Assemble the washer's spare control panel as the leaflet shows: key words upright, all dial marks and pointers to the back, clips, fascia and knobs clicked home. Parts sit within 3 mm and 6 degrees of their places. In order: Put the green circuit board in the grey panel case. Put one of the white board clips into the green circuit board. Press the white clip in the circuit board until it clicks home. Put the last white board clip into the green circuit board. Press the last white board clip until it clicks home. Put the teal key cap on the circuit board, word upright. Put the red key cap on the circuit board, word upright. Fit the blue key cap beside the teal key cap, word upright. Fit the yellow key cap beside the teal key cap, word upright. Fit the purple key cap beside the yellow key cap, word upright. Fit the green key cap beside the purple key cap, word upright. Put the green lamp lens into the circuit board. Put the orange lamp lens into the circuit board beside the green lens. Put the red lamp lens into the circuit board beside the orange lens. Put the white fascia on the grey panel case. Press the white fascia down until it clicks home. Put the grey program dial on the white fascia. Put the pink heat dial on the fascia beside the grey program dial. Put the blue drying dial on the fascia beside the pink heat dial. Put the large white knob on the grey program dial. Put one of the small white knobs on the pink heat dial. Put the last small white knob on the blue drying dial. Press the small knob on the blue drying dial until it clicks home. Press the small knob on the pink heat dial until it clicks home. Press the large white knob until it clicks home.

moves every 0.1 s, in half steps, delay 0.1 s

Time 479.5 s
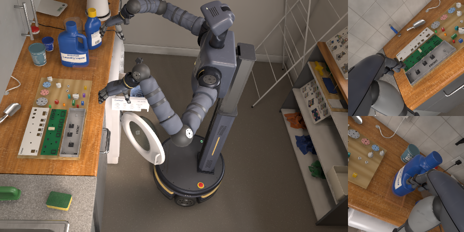C549 R454785625500600500400500507096t515488623i521606624m504606625r487607622l472604602e515770688 L473777503501600500600499494096t515512623i521394624m504394625r487393622l472396602e546777461

hold
R500494500 L500494500
R500482500e500482500 L500482500e500482500
R500466500e500466500 L500464500e500464500
R502452501e500456500 L502452501e497456500
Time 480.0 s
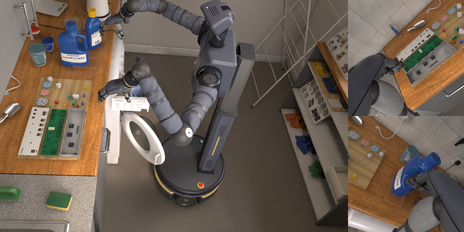C549 R454780625500600500400500507096t515488623i521606624m504606625r487607622l472604602e515766688 L472772503501600500600499494096t515512623i521394624m504394625r487393622l472396602e546773461

R503448500e500454500 L502448501e496456502
R503450500e500452500 L502450501e496454502
R500456500e500454500 L500456500e500456500
R499462502e500458500 L500462500e505456496
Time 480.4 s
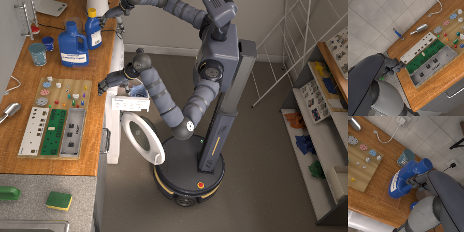C549 R455770625500600500400500507096t515488623i521606624m504606625r487607622l472604602e515756688 L473762503501600500600499493096t515512623i521394624m504394625r487393622l472396602e545764462

R500474500e500468503 L500472500e508462496
R500488500
hold
hold
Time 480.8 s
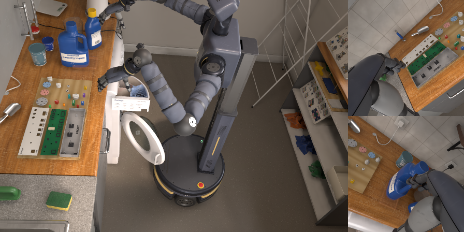C549 R455767625500600500400500507096t515488623i521606624m504606625r487607622l472604602e515752688 L473759503501600500600499494096t515512623i521394624m504394625r487393622l472396602e546759461

R500498500
hold
hold
R501500498497500500500
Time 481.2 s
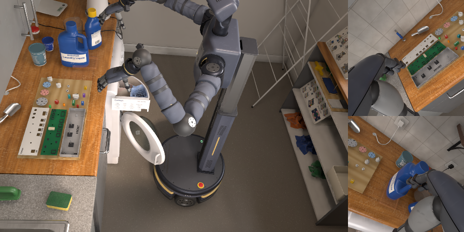C549 R455767625500600500400500507096t515488623i521606624m504606625r487607622l472604602e515752688 L473759503501600500600499493096t515512623i521394624m504394625r487393622l472396602e546759461

R502504491493500500500
R503508482487500497500e502506504
R506512472479500494500e502506504
R510514465472500494500e504510508
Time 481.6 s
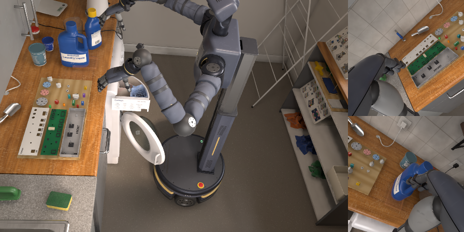C549 R456769619503599488400504506096t515488623i521606624m504606625r487607622l472604602e515753688 L473759503501600500600499493096t515512623i521394624m504394625r487393622l472396602e546759461

R514516455463500492500e506516512
R519516449457502487500e506522512
R525510441451504482500e504526508
R529506436444506477500e507528513
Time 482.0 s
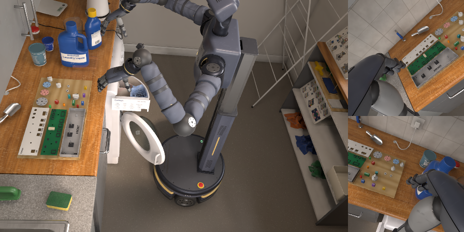C549 R460771608511591460401514506096t515488623i521606624m504606625r487607622l472604602e516758691 L473759503500600500600500493096t515512623i521394624m504394625r487393622l472396602e546759461

R534498433436508471500e509528515
R538488434431512465500e511528516
R540476438426514458500e514534518
R540462445422516450500e517538521
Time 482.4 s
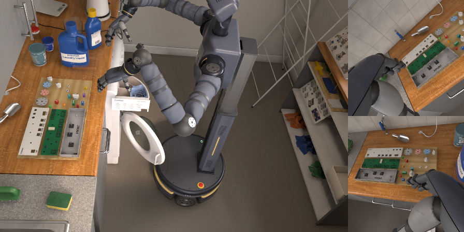C549 R468768592525555421409540500096t515488623i521606624m504606625r487607622l472604602e518764694 L473759503501600500600499493096t515512623i521394624m504394625r487393622l472396602e546759461

R535452454418518439500e517538518
R528442466417520428500e518534519
R518434483415522420500e523538523
R506430502415520414500e524540521
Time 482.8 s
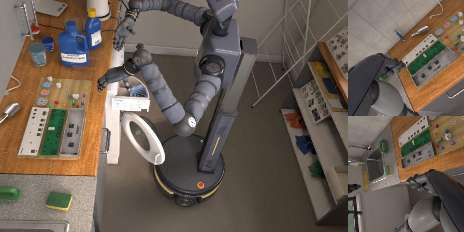C549 R474751584518476405444577470096t515488623i521606624m504606625r487607622l472604602e522772698 L473759503501600500600499493096t515512623i521394624m504394625r487393622l472396602e546759461

R495430516414518411500e524540518
R485434526414516408500e522536514
R478442536414512408500e518536506
R469456544415510407500
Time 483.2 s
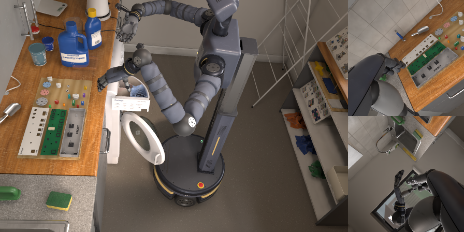C549 R470736590479429433485570430096t515488623i521606624m504606625r487607622l472604602e527779701 L473759503501600500600500493096t515512623i521394624m504394625r487393622l472396602e546759461

R460476555416508405500
R454500563418508404500
R452526566419508402500
R456552564419510402500e519530505
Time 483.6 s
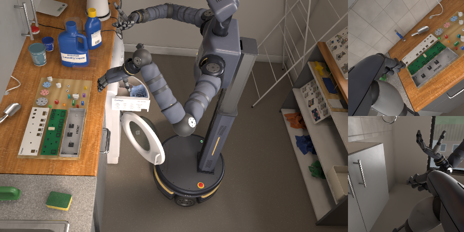C549 R458736605423439480513515402096t515488623i521606624m504606625r487607622l472604602e531786703 L473759503501600500600499493096t515512623i521394624m504394625r487393622l472396602e546759461

R462574562422512405500e520532503
R472592556425514407500e520532503
R484608551428516409500e520528503
R501616544433518413500e522524504
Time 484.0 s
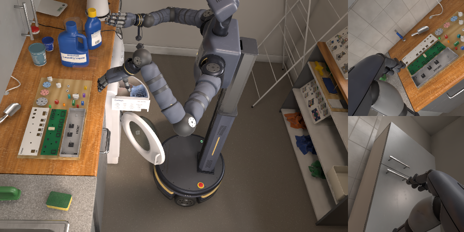C549 R450758618400503508492455411096t515488623i521606624m504606625r487607622l472604602e535792704 L473759503501600500600499493096t515512623i521394624m504394625r487393622l472396602e546759461

R516620538441522416500e519522502
R530618530445524420500e517522501
R544614524452526425500e516520502
R555606520460528431500e514516501
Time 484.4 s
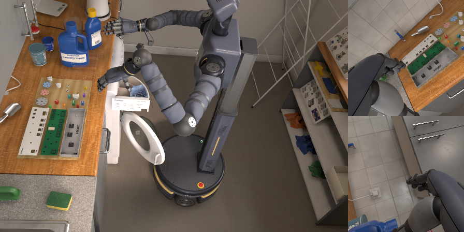C549 R459790626427568509440443444096t515488623i521606624m504606625r487607622l472604602e540797705 L473759503501600500600499493096t515512623i521394624m504394625r487393622l472396602e546759461

R561598516467528434500e513516500
R566586516474528439500e513514500
R569578515479526446500e513512500
R567566514482524451500e510510500
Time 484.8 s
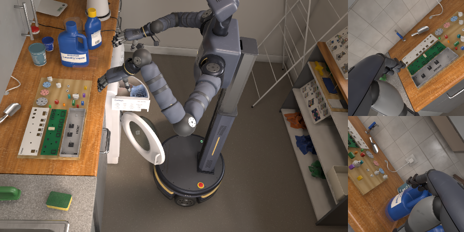C549 R475809629464593503411467468096t515488623i521606624m504606625r487607622l472604602e543800705 L473759503501600500600499493096t515512623i521394624m504394625r487393622l472396602e546759461

R563554513489522456500e507510500
R557544511492520461500e506508499
R551536509494518468500e506506499
R545528507497514475500
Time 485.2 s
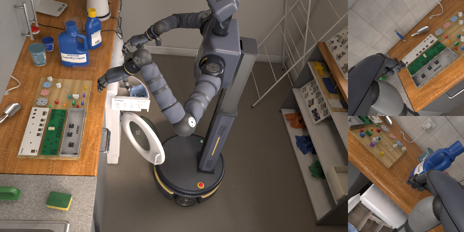C549 R488819631491600500402491484096t515488623i521606624m504606625r487607622l472604602e545802705 L473759503501600500600499493096t515512623i521394624m504394625r487393622l472396602e546759461

R537522508497512480500
R526514505498508486500
R515508504502504491500
R506504502501502496500
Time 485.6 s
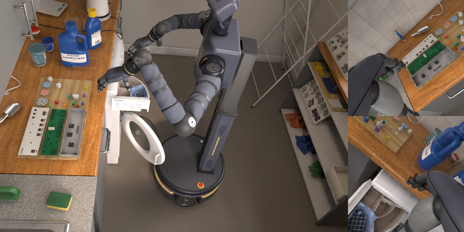C549 R494822632499600500401499489096t515488623i521606624m504606625r487607622l472604602e546803705 L473759503501600500600500493096t515512623i521394624m504394625r487393622l472396602e546759461

hold
hold
R500498500
B500500502
B500500506
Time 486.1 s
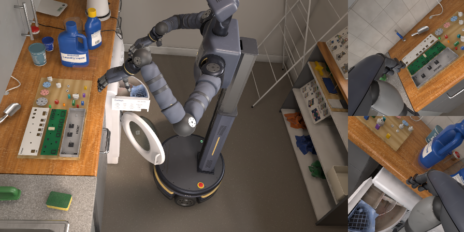C549 R494822632500600500401500489096t515488623i521606624m504606625r487607622l472604602e546803705 L473759503501600500600499494096t515512623i521394624m504394625r487393622l472396602e546759461

B500500512
B500500518
B500500524
R500500497 L502500497 B500500529
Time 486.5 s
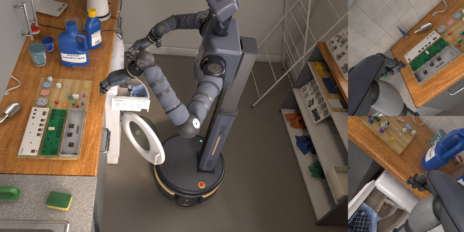C549 R492822627500600500401500484096t515488623i521606624m504606625r487607622l472604602e541803702 L477759497501600500600499499096t515512623i521394624m504394625r487393622l472396602e553759459

B500500534
B500500539
B500500544
B500500549
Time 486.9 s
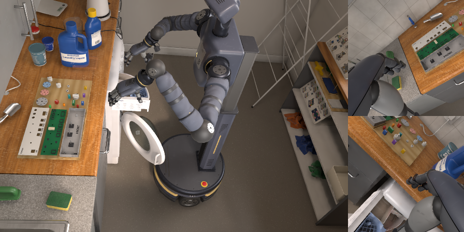C549 R488822614500600500404500473096t515488623i521606624m504606625r487607622l472604602e528804694 L489759483501600500599499510096t515512623i521394624m504394625r487393622l472396602e569759454

B500500553
B500500558
R501500498 L503500500 B500500562
B500500566
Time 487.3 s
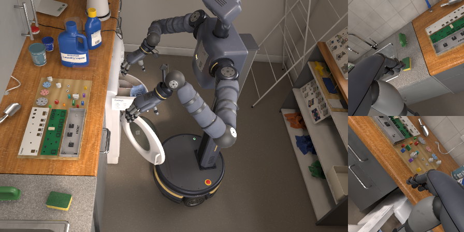C549 R486822594500600500410500456096t515488623i521606624m504606625r487607622l472604602e512804680 L510759465501600500596499527096t515512623i521394624m504394625r487393622l472396602e593759450

B500500569
L501498498 B500500572
B500500575
B500500578
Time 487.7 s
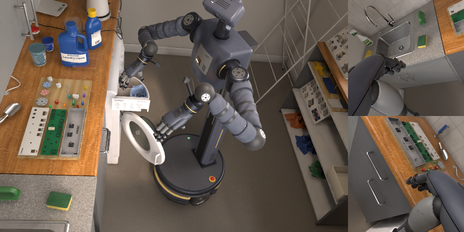C549 R489822569500600500422500438096t515488623i521606624m504606625r487607622l472604602e495804658 L540759448500600500588499547096t515512623i521394624m504394625r487393622l472396602e624759452

L502500501 B500500580
B500500582
B500500584
B500500585
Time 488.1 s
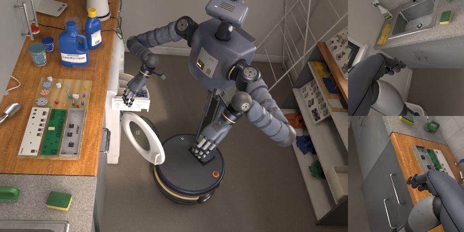C549 R498822542500600500439500421096t515488623i521606624m504606625r487607622l472604602e481804630 L577759438500600501574499568096t515512623i521394624m504394625r487393622l472396602e658759462

B500500585
B500500586
B500500586
B500500586
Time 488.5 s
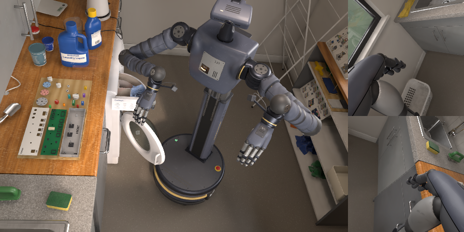C549 R514822517500600500462500408096t515488623i521606624m504606625r487607622l472604602e476804598 L617759437500600501554499584096t515512623i521394624m504394625r487393622l472396602e689759481

B500500585
B500500584
B500500582
B500500581
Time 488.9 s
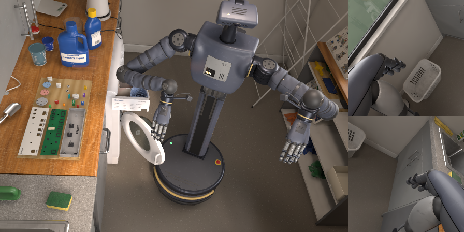C549 R539822495500600500489500401096t515488623i521606624m504606625r487607622l472604602e478804566 L661759448500600501528499596096t515512623i521394624m504394625r487393622l472396602e714759507

B500500579
B500500576
B500500572
B500500569
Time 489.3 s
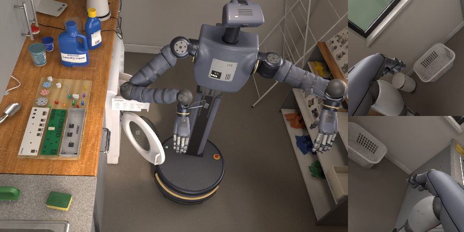C549 R562822484500600500512500401096t515488623i521606624m504606625r487607622l472604602e487804538 L692759465500600501505499600096t515512623i521394624m504394625r487393622l472396602e731759536

B500500566
B500500562
B500500558
B500500554
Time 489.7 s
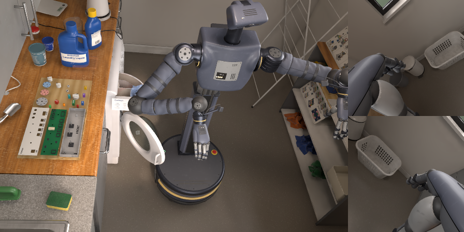C549 R583822479500600500530500405096t515488623i521606624m504606625r487607622l472604602e500804518 L714759484500600500487500599096t515512623i521394624m504394625r487393622l472396602e739759561

B500500549
L498500499 B500500544
B500500540
R497500500 B500500535
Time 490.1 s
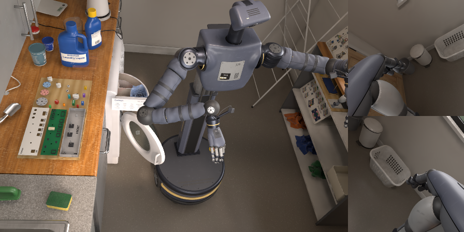C549 R598822477500600500543500410096t515488623i521606624m504606625r487607622l472604602e511804504 L727759499500600500474500596096t515512623i521394624m504394625r487393622l472396602e742759581

B500500529
L498498499 B500500523
B500500518
R497500500 L497500498 B500500512
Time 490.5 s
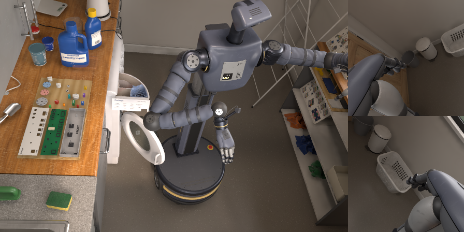C549 R605822477500600500548500412096t515488623i521606624m504606625r487607622l472604602e518804498 L732759507500600500468500595096t515512623i521394624m504394625r487393622l472396602e743759591

B500500507
B501500501
B503500495
B506500488
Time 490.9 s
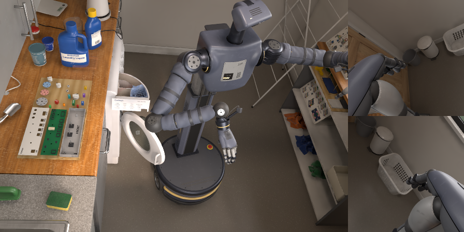C549 R606822477500600500549500413096t515488623i521606624m504606625r487607622l472604602e518804497 L733759508500600500467500594096t515512623i521394624m504394625r487393622l472396602e743759591

R500500497 B509500481
B512500475
L498500496 B516500469
B519499464
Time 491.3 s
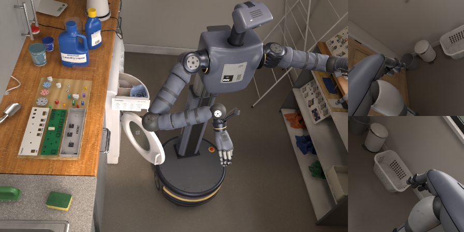C549 R599821472500600500543500410096t515488623i521606624m504606625r487607622l472604602e513804498 L728759494500600500474500597096t515512623i521394624m504394625r487393622l472396602e744759576

L498500496 B522499458
R497502498 B525499453
B528499448
R498500499 B530498443
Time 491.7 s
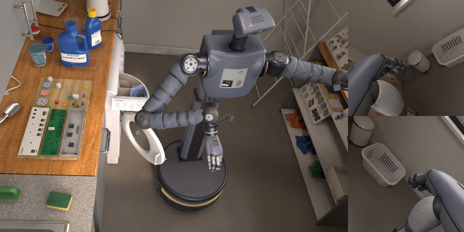C549 R585822463500600500529500404096t515488623i521606624m504606625r487607622l472604602e503803501 L716759466500600500488500599096t515512623i521394624m504394625r487393622l472396602e743759546

L497500498 B532498438
B535498435
B537498432
B539497427
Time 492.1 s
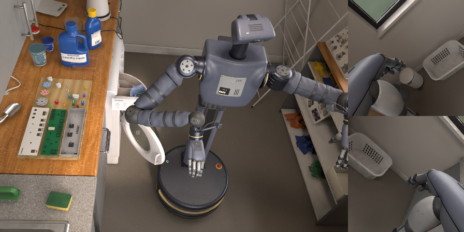C549 R564821454500600500510500401096t515488623i521606624m504606625r487607622l472604602e491803507 L692759432500600500507500600096t515512623i521394624m504394625r487393622l472396602e735759504

B540497423
B541497422
R496500502 B543497421
B544496418
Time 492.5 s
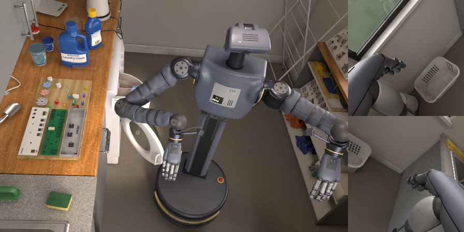C549 R536821449500600500486500401096t515488623i521606624m504606625r487607622l472604602e478803518 L655759397500600501531499595096t515512623i521394624m504394625r487393622l472396602e714759457

L497498500 B544496416
B544496417
B545496418
B545496417
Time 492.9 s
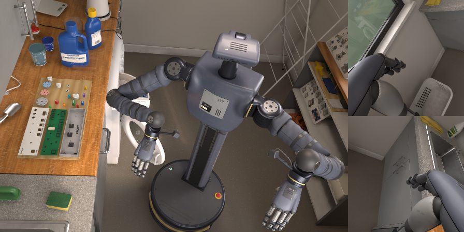C549 R502822453500600500458500409096t515488623i521606624m504606625r487607622l472604602e468803533 L601759368500600501557499582096t515512623i521394624m504394625r487393622l472396602e680759413

R499500502 L499500502 B544496417
B544496419
B543496421
B542496422
